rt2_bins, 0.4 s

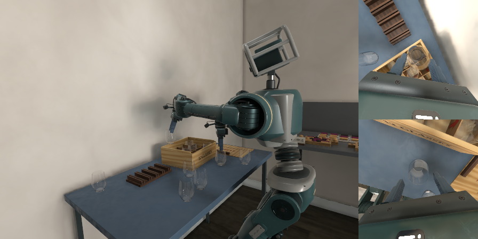R 340 -84 917, -1 0 -100, 57 -82 0, 76. L 609 70 1022, 22 26 -94, 76 -65 0, 57. Base. Camera -258 988 1281, 65 -75 -15, -76 -65 -4

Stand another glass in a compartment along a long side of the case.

0 128 128 128 128 128 128 79 129 125 119 128 128 128 136 128 128 128
